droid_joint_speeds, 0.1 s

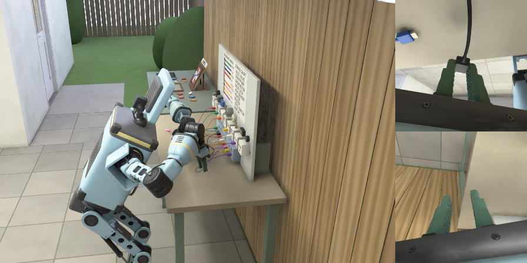R joints 153 70 -89 119 -69 102 -148, 411 -321 253, 20 8 -98, -37 93 0, 30. L joints 142 52 -114 128 -63 100 41, 313 274 79, -43 26 -86, -52 -86 0, 19. Torso joints 377. Base. Camera 156 -1918 1160, 13 90 -41, 99 -14 0

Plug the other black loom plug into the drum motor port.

[0.01, -0.01, 0.01, 0.00, 0.01, 0.01, 0.01, 0.73, 0.12, -0.08, 0.13, -0.04, -0.26, 0.39, -1.05, 1.00, -0.005, 0.000, 0.000, 0.00]
